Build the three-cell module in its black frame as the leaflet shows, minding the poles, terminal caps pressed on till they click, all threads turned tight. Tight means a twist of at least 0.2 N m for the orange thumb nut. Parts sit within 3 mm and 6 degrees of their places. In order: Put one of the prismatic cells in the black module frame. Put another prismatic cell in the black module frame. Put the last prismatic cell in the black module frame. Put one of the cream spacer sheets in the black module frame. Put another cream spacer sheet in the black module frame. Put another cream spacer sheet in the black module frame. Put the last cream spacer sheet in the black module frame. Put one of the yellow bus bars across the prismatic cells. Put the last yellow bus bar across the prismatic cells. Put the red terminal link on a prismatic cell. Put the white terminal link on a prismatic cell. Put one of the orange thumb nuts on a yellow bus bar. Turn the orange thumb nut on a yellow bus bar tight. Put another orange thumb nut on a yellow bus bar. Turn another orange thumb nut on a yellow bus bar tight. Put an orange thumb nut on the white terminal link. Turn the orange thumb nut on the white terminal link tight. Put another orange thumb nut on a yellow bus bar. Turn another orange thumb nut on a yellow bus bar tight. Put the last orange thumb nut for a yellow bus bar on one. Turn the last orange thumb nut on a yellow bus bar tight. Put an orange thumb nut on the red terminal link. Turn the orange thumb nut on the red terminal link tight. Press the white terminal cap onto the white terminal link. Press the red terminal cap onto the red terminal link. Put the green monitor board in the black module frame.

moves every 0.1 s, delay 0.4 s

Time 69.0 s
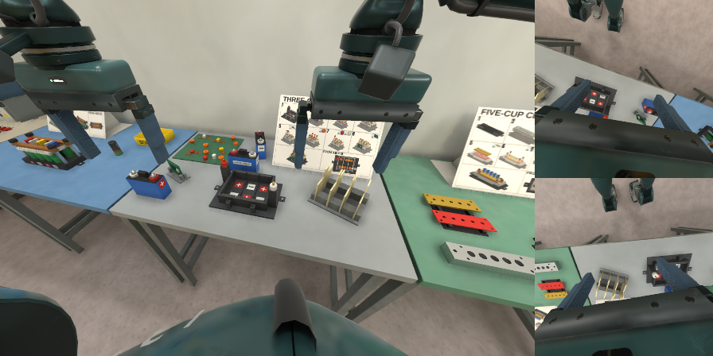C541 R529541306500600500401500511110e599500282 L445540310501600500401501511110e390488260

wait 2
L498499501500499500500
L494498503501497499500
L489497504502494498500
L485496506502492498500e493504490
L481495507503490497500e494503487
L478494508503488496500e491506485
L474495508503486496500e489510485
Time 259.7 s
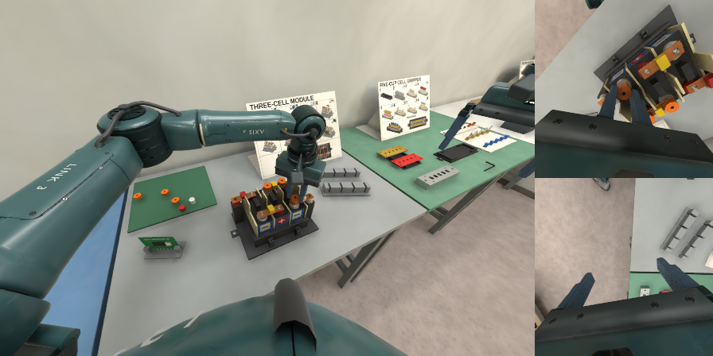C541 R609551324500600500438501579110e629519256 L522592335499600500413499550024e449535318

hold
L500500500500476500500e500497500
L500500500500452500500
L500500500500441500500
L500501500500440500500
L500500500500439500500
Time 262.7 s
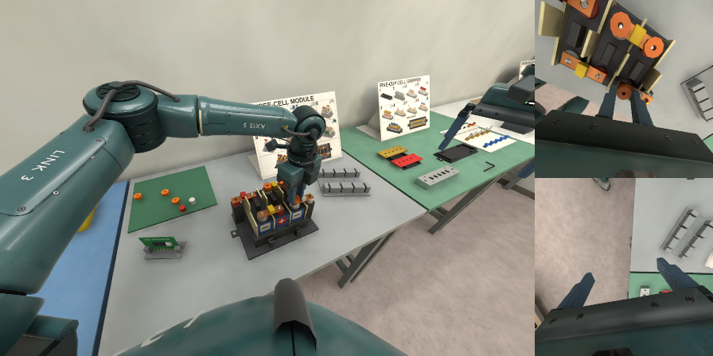C541 R609551324500600500438501579110e629519256 L522593335499600500577501564025e450527317

L500500500501562499500
L500500500501562499500e498501500
L500500500500563499500
L500500500500562499500
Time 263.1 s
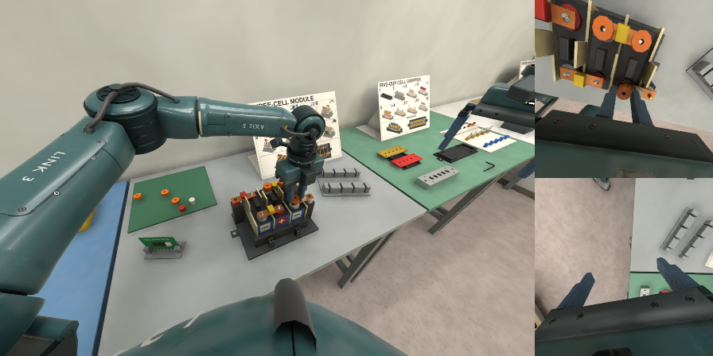C541 R609551324500600500438501579110e629519255 L521593335499600500594501535025e449528317

L500500500500561499500
L500500500500561499500
L500500500499561499500
L500500500499561499500
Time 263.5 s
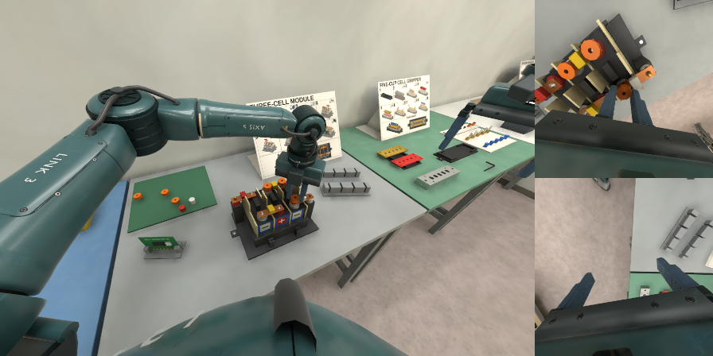C541 R609551324500600500438501579110e629519256 L521592335498600500586501448025e449529317

L500500500500561500500
L500500500500561500500
L500500500500563500500
L500500500500562500500
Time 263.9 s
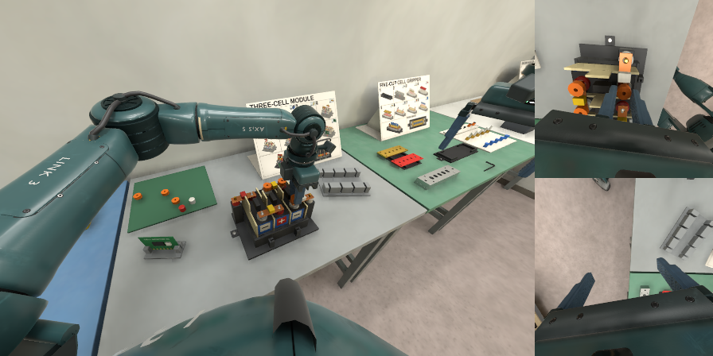C541 R609551324500600500438501579110e629519256 L521592335499600500513500401025e449531318

L500500500500562500500
L500500500500562499500
L500500500500561499500
L500500500500561500500
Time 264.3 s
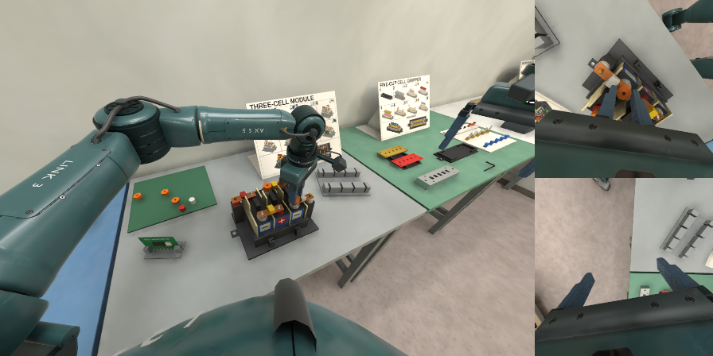C541 R609551324500600500438501579110e629519256 L522593335499600500431499427025e449533318

L500500500500558499500
L500500500500536499500
L500500500500515500510
L500500500500503500506
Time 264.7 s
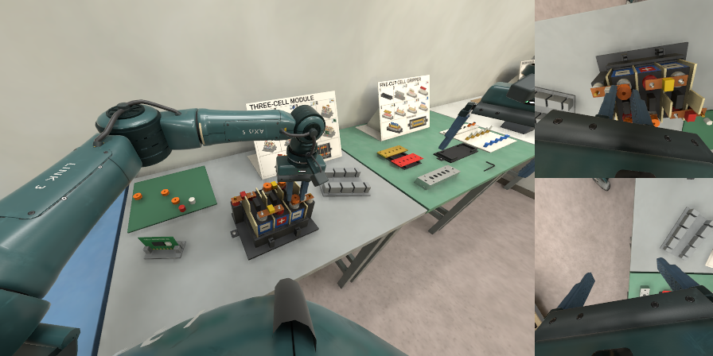C541 R609551324500600500438501579110e629519256 L522593335499600500400499508025e448534318

hold
hold
hold
hold
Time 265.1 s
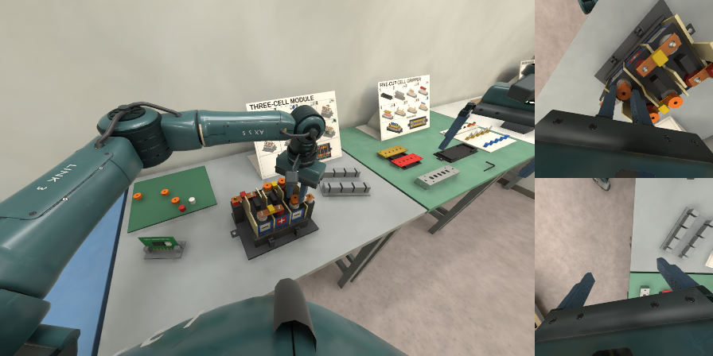C541 R609551324500600500438501579110e629519256 L522593335499600500419499559027e449535318

L500500500500475500500e501496500
L500500500500451500500
L500500500500440500500
L500500500499440500500
L500500500499439500500
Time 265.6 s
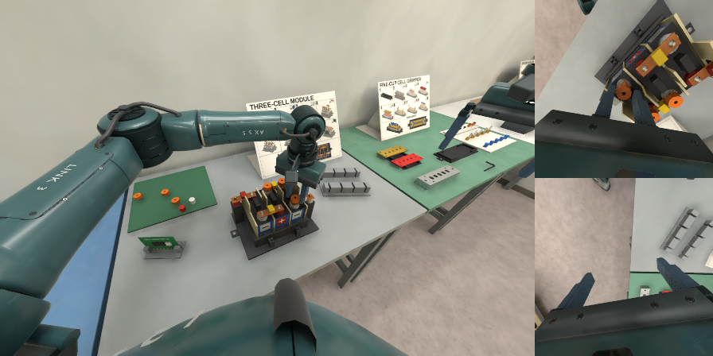C541 R609551324500600500438501579110e629519256 L522593335499600500418499557031e448535318

L500500500500439500500
L500500500500439501500
L500500500500440501500e500493499
L500500500500440500500
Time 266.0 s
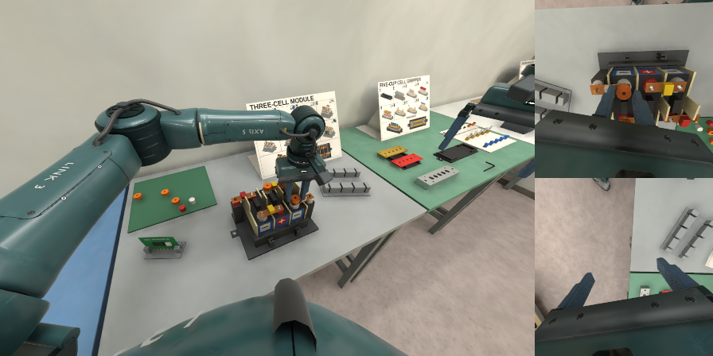C541 R609551324500600500438501579110e629519256 L522593335499600500403499475031e448534318

L500499500500439500500
L500500500499440500500
L500500500499439500500
L500500500500440501500
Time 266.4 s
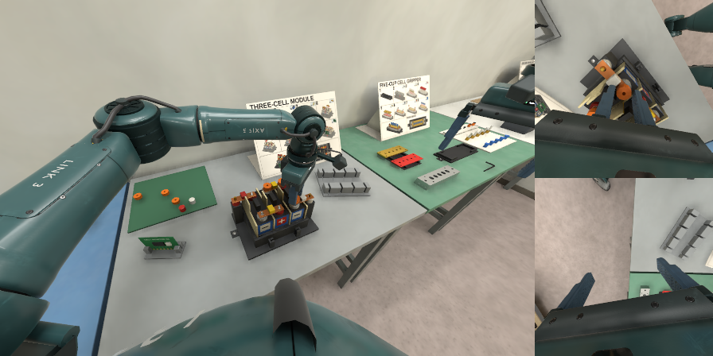C541 R609551324500600500438501579110e629519256 L522593335499600500458500409031e449532318

L500500500500439501500
L500500500500439500500
L500500500500439500500
L500500500500439501500
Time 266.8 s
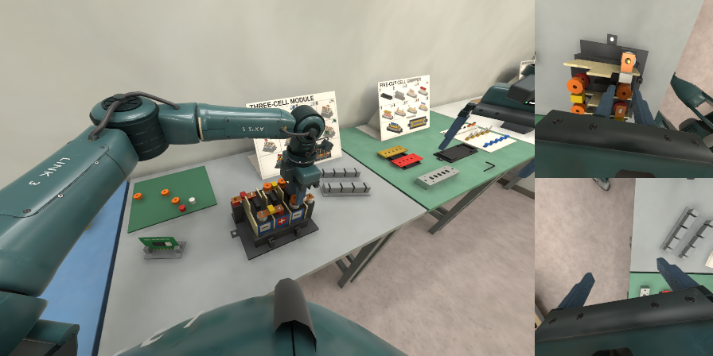C541 R609551324500600500438501579110e629519256 L522593335499600500543500410031e449531318

L500500500499439501500
L500500500500440500500e502491499
L500499500500443500500
L500500500500464500500
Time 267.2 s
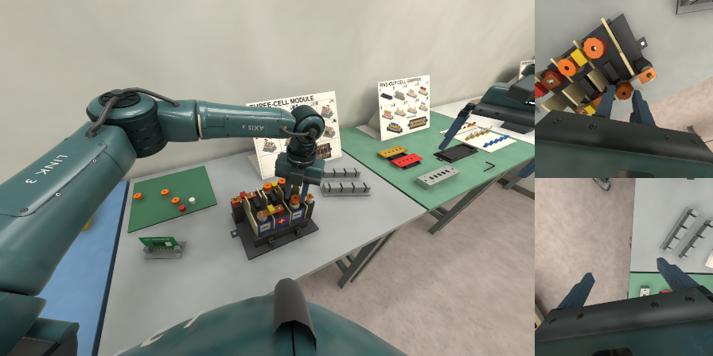C541 R609551324500600500438501579110e629519256 L522593335499600500597501476031e449529317

L500500500500486500486
L500500500500498500500
hold
hold
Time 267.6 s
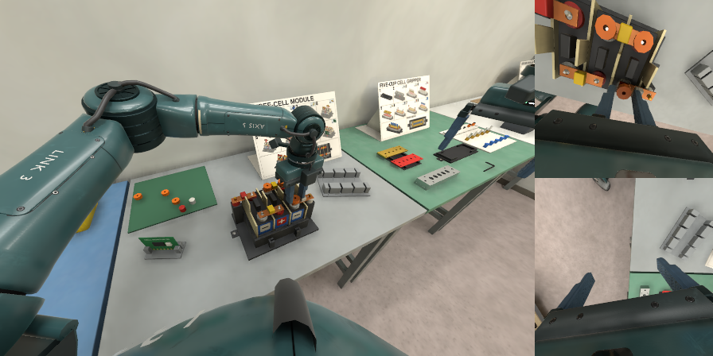C541 R609551324500600500438501579110e629519256 L522593335499600500584501555031e449526317

L500500500500504500500
L500500500500525500500
L500500500500547500490
L500500500500559500500
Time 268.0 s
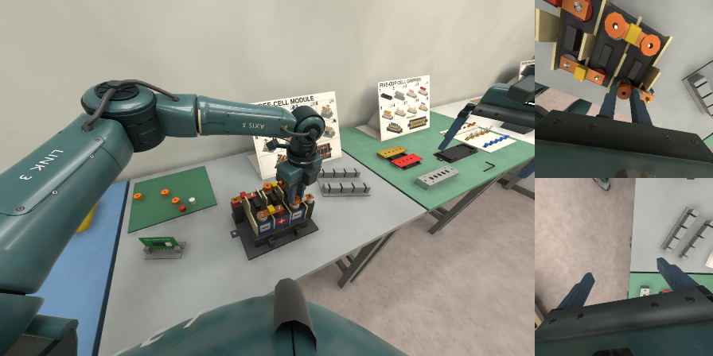C541 R609552324500600500438501579110e629520255 L521593335499600500581500559024e449526317

L500500500500561500500
L500500500500562499500
L500500500500562499500
L500500500500561499500
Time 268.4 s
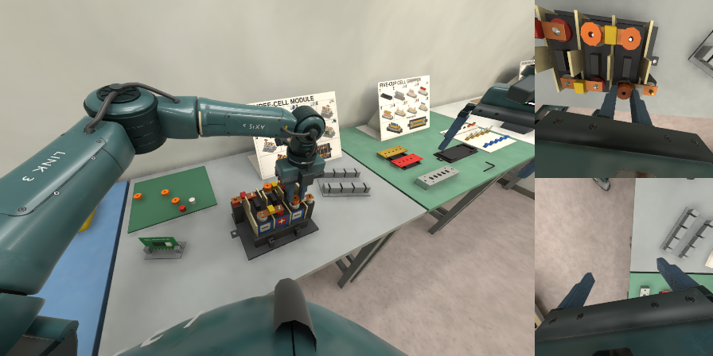C541 R609552324500600500438501579110e629520255 L521593335499600500598501518024e449527317

L500500500500561499500
L500500500500562499500
L500500500500562499500
L500500500500562499500
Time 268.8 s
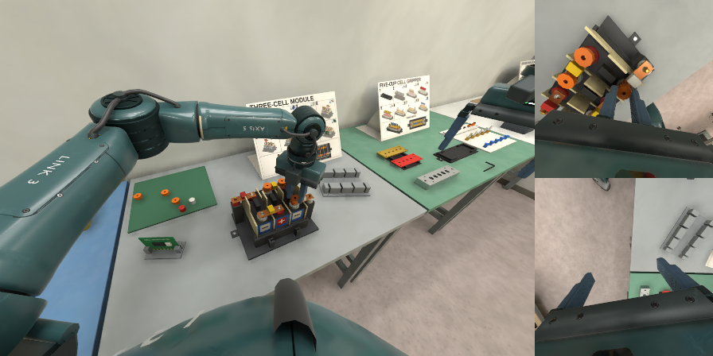C541 R609552324500600500438501579110e629520255 L521593335499600500575501434024e449530317

L500500500500561499500
L500500500500561499500
L500500500500562500500
L500500500500562500500
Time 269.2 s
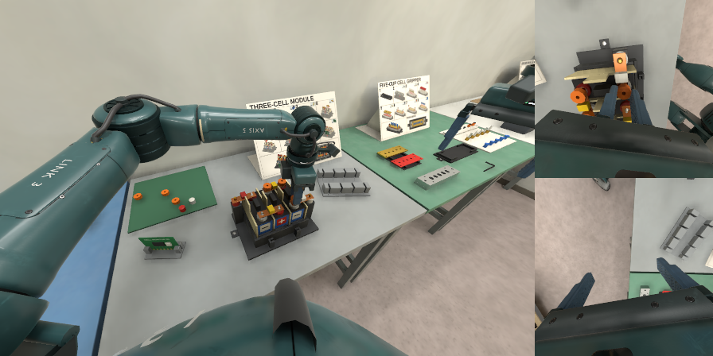C541 R609552324500600500438501579110e629520255 L521593335499600500496500400024e449532318

L500500500500562500500
L500500500500562500500
L500500500500561499500
L500500500500562499500
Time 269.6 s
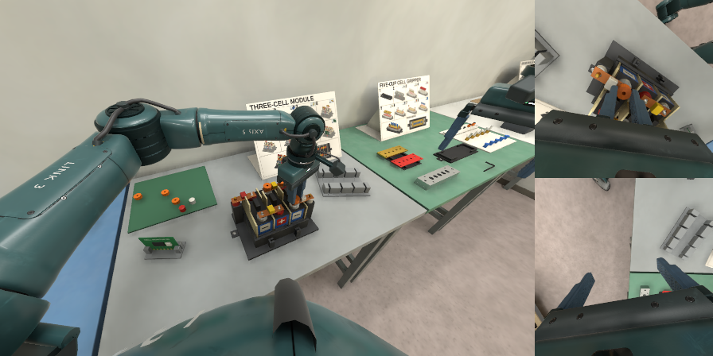C541 R609552324500600500438501579110e629520255 L522593335499600500420499440023e448534318

L500500500500558499500
L500500500500537500500
L500500500500514500510
L500500500500503500508
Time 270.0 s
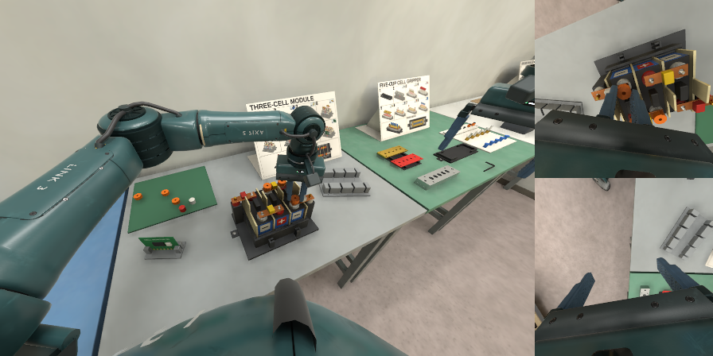C541 R609552324500600500438501579110e629520256 L522593335499600500403499525023e449535318

hold
hold
hold
hold
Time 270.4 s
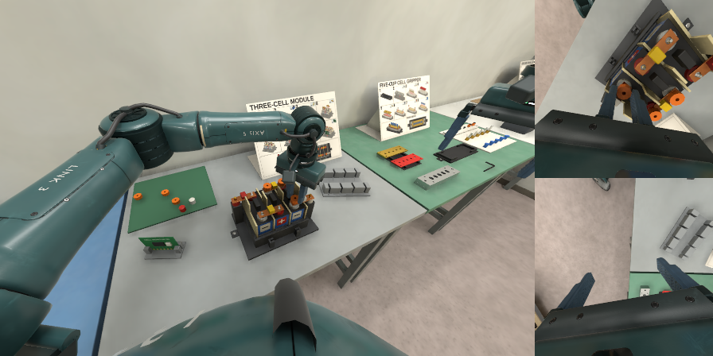C541 R609552324500600500438501579110e629520256 L522593335499600500423499564030e449536318

L500500500500475500500e500496500
L500500500500450500500
L500500500500439500500
L500500503501439500500
L500501503500438500500
L500500500500438500500
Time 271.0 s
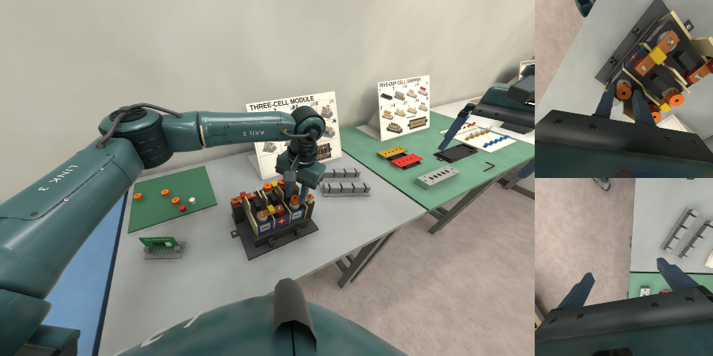C541 R609552324500600500438501579110e629520255 L522593335499600500416499555031e449536318

L500500500500438500500e500493499
L500500500500438501500
L500500500499439501500
L500500500499438500500
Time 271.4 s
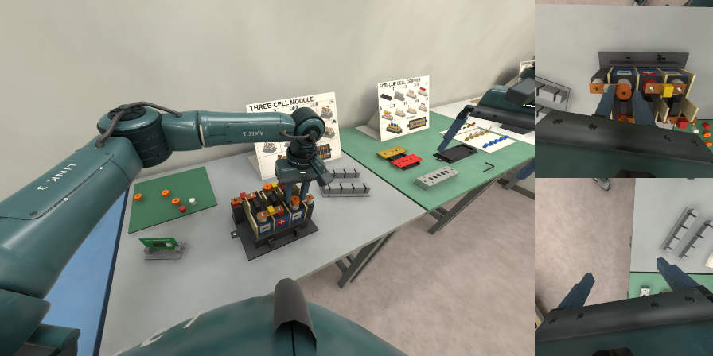C541 R609552324500600499438501579110e629520255 L522594335499600500404499470031e448535318

L500500500500439500500
L500500500500438500500
L500500500500439501500
L500500500500438501500
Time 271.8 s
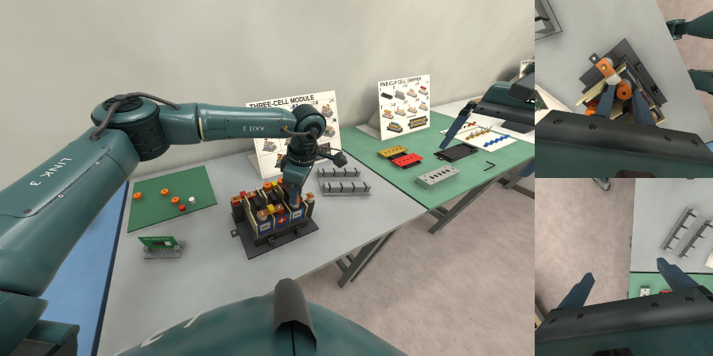C541 R609551324500600500438500579110e629519256 L521592335499600500464499407031e449531318

L501500500500439500500
L500500500500439500500
L499500500500439501500
L500500500500439501500
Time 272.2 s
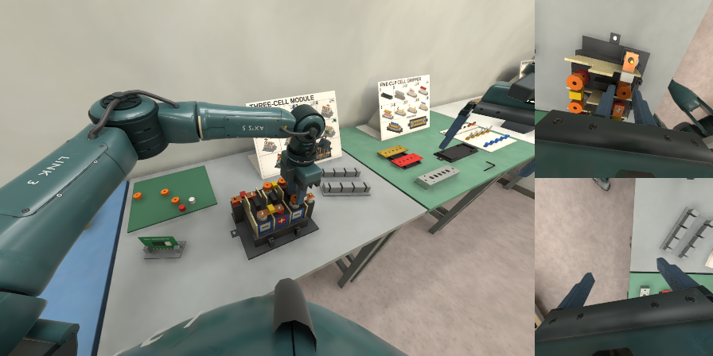C541 R609551324500600500438501579110e629519256 L521592335499600500550500413031e449530317

L501500500500438500500
L500500500500443500500
L500500500499464500500
L500500500499486500469
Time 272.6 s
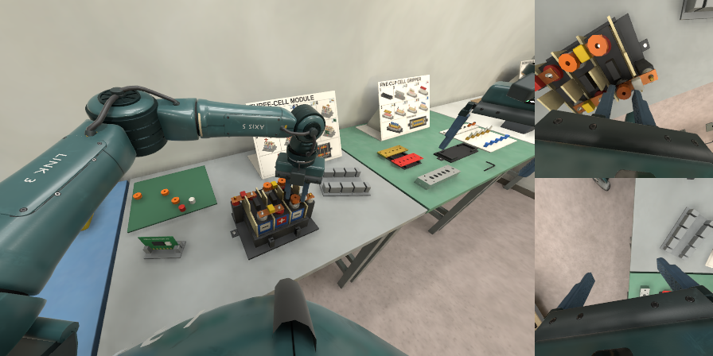C541 R609551324500600500438501579110e629519256 L521592335499600500599501483031e449528317

L500500500500498500500
hold
hold
L500500500500504500500
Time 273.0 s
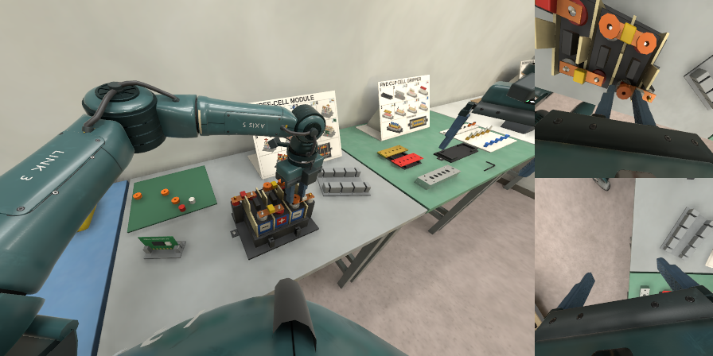C541 R609551324500600500438501579110e629519256 L522592335499600500583501556031e449527317

L500500500500522500500
L500500500500543500500
L500500500500553499500
L500500500500555499500
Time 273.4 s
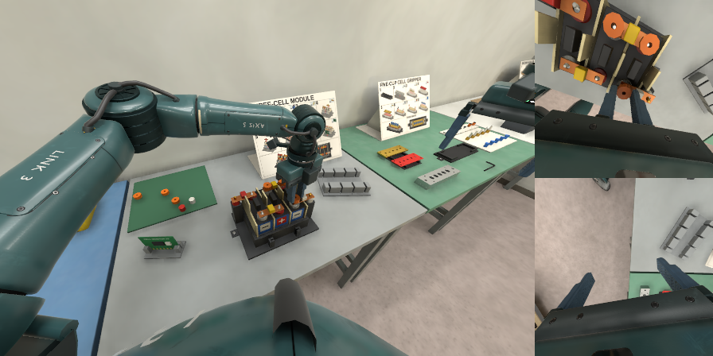C541 R609551324500600500438501579110e629519256 L522592335499600500582501557025e449527317

L500500500500556499500e501501501
L500500500500555499500
L500500500500556499500
L500500500500556499500
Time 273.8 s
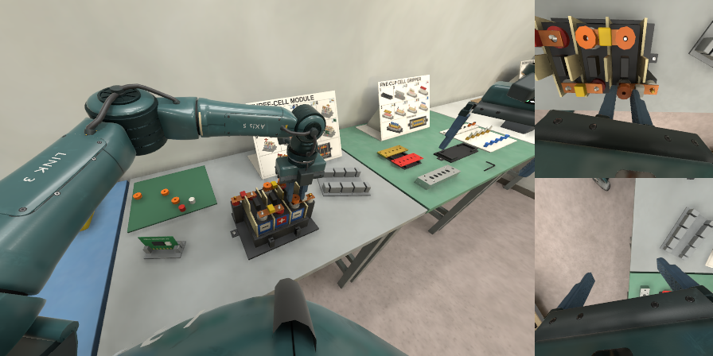C541 R609551324500600500438501579110e629519256 L521592335499600500600501510025e449528317

L500500500500556499500
L500500500500555499500
L500500500500556499500
L500500500500555500500
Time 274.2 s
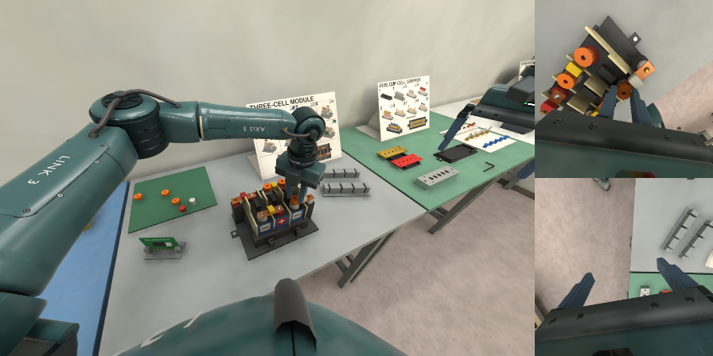C541 R609552324500600500438501579110e629520255 L521593335499600500576501435025e449530317

L500500500500555500500
L500500500500555500500
L500501500500557499500
L500501500500557500500
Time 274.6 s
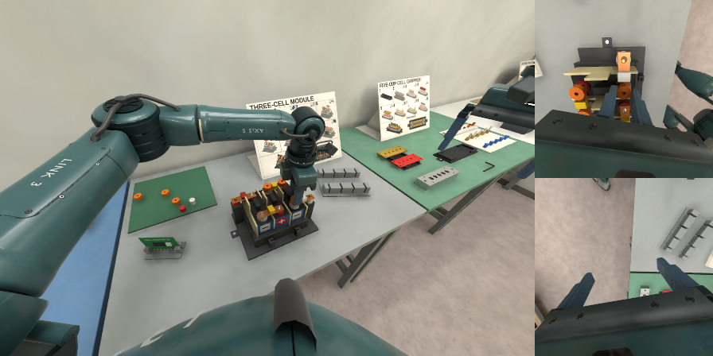C541 R609552324500600500438501579110e629520255 L522593335499600500505500400025e449532318

L500501499500555500500
L500501499500555500500
L500501499500556500500
L500501499500553500500
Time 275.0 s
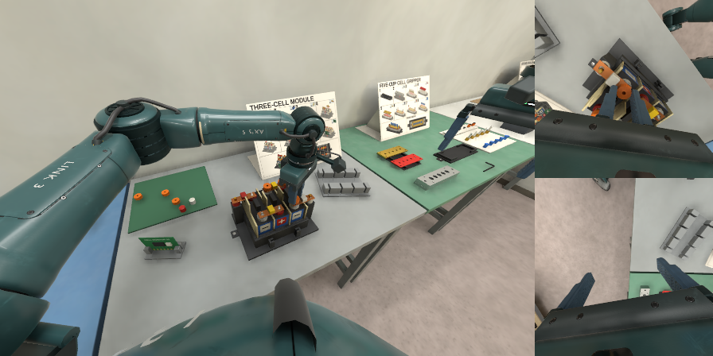C541 R609552324500600500438501579110e629520255 L521593335499600500432500427025e448533318

L500501499500534500500
L500501500499514500500
L500501500499504500500
hold
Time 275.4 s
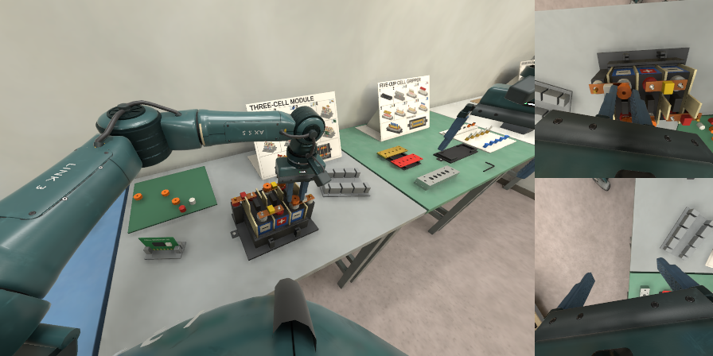C541 R609552324500600500438501579110e629520255 L522593335499600500400499498025e448535318

L500501500500505500500
L500501500500524500500
L500501500500542500500
L500501500500534499500
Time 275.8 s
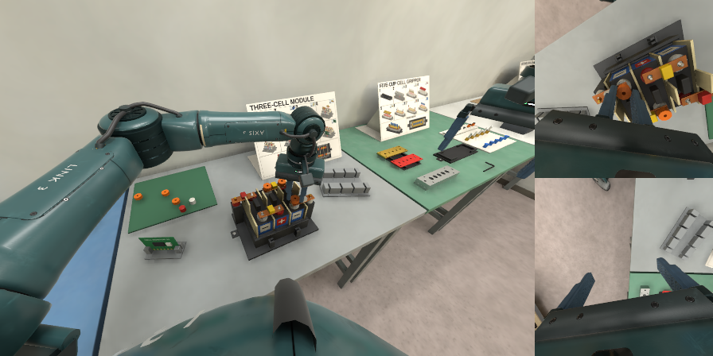C541 R609552324500600500438501579110e629520256 L522593335499600500404499528025e449535318

hold
L500501500500502500500
hold
L500501500500503500500
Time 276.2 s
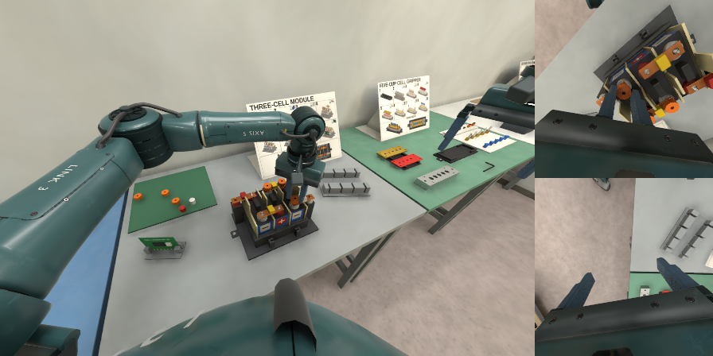C541 R609552324500600500438501579110e629520255 L522593335499600500417499555025e449536318

L500501500500511500500
L500501500500519500500
L500501500500516500500
hold
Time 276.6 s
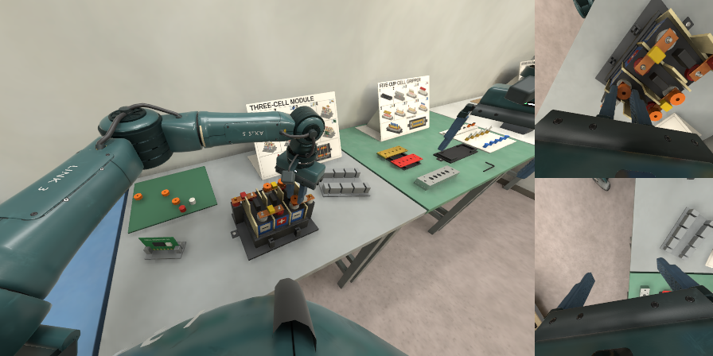C541 R609552324500600500438501579110e629520256 L522593335499600500424500565023e448536318

hold
hold
L500501500500502500510
L500501500500502500508
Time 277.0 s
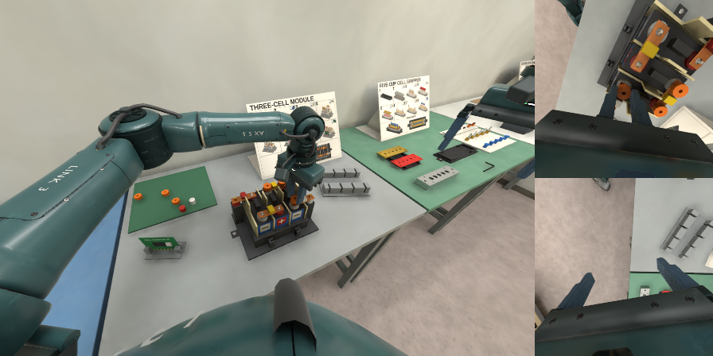C541 R609552324500600500438501579110e629520255 L522593335499600500437500577024e448536318

hold
hold
L496493501500498500500
L489481502500494500500
L474478505500487500506
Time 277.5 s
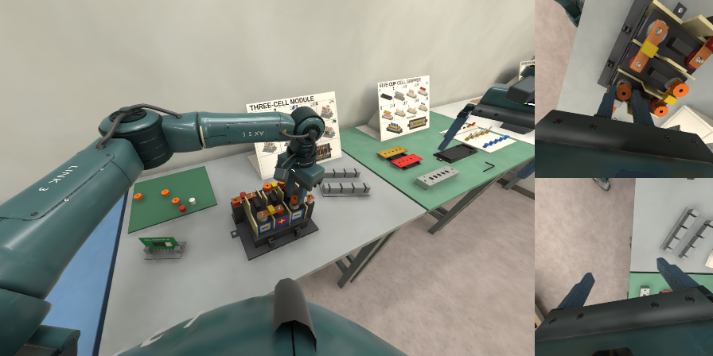C541 R609552324500600500438501579110e629520255 L522593335499600500438500578032e448536318

L457487509500478500500
L445497512500472500500e450495494
L442500513500470500500e450497491
L442500512500470500500e449499487
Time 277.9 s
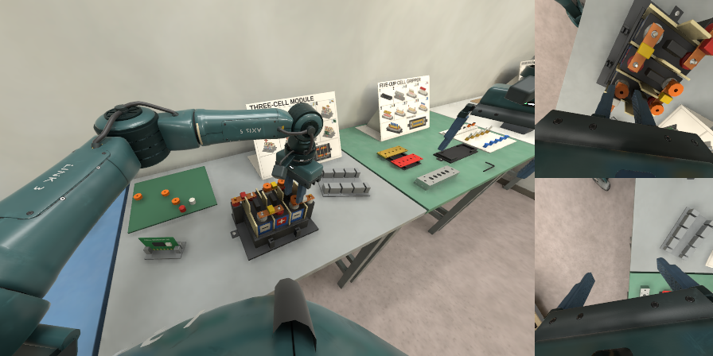C541 R609552324500600500438501579110e629520255 L519590336499600500435500576032e446534318

L443500511500471500500e454498485
L442502512500471500500
L443504512499471500500
L444510512499471500500
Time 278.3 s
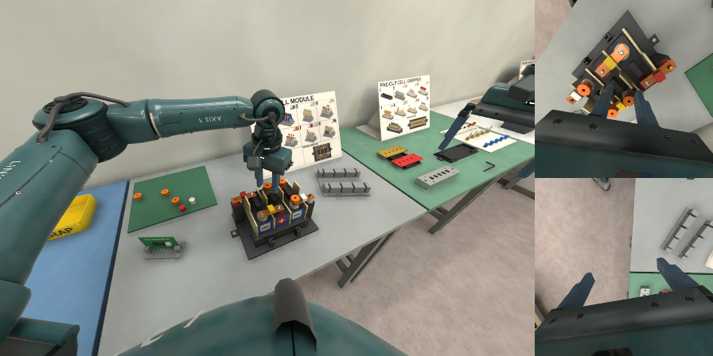C541 R609551324500600500438501579110e629519255 L499586340500600500412500547038e428531316

L446517511500471500500
L446521511500472501500
L446523511500473501500
L446524512500473500500
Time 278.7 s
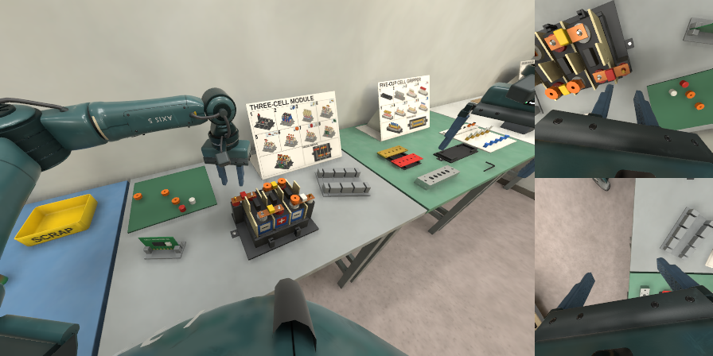C541 R609551324500600500438501579110e629519256 L475587345500600500400500506038e408532308

L448525511500473500500
L448524511500473500500e484507485
L447523510500473501500e486506485
L455524509500477501500e491506490
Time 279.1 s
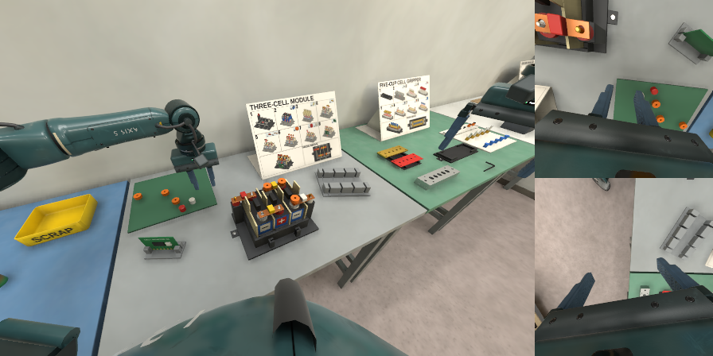C541 R609551324500600500438501579110e629519256 L452595350500600500406500465038e395536300

L468525506500484500500
L483519504500491500500
L493510501
hold
